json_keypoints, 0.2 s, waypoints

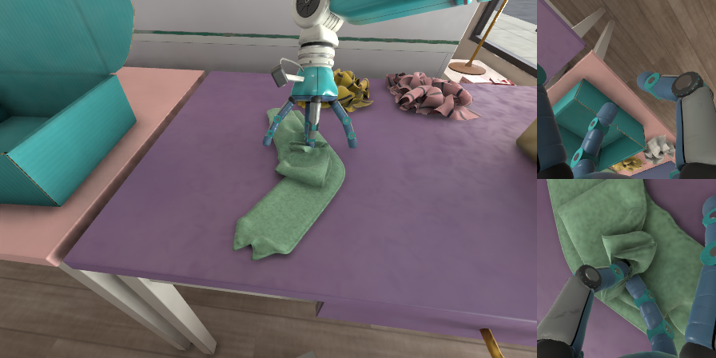R 465 -207 827, -45 17 -88, 83 -30 -48, 0, tips 0 -7 124, 79 0 120, 0 7 122, -79 0 120. L 267 266 1102, 1 1 -100, -94 33 -1, 30, tips 0 22 123, 95 0 110, 0 -21 123, -93 0 111. Base. Head -18 45. Camera 154 -25 1086, 67 -22 -71, -31 -95 0
{"right": {"points": [518.8, -227.0, 932.3, 457.0, -203.6, 831.6, 473.8, -209.8, 821.9], "thumb": [0.0, -6.5, 123.8], "index": [79.0, 0.0, 120.3], "middle": [0.0, 7.2, 121.6], "ring": [-78.9, 0.0, 119.9]}, "left": {"points": [265.9, 265.2, 1221.5, 243.9, 274.5, 1101.3, 290.8, 258.2, 1101.7], "thumb": [0.0, 21.7, 123.2], "index": [95.0, 0.0, 109.7], "middle": [0.0, -21.3, 123.1], "ring": [-93.1, 0.0, 111.3]}, "base": [0.0, 0.0, 0.000], "head": [-0.314, 0.786]}

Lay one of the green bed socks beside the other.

{"right": {"points": [526.4, -229.5, 934.3, 448.7, -200.3, 842.8, 497.3, -218.0, 814.8], "thumb": [0.0, -26.6, 122.6], "index": [95.2, 0.0, 109.3], "middle": [0.0, 25.8, 123.0], "ring": [-93.7, 0.0, 110.3]}, "left": {"points": [265.9, 265.2, 1221.2, 244.2, 274.2, 1100.9, 291.3, 258.1, 1101.5], "index": [97.4, 0.0, 107.3], "middle": [0.0, -21.4, 123.2], "ring": [-96.0, 0.0, 108.5]}, "base": [0.0, -0.1, 0.001], "head": [-0.315, 0.784]}
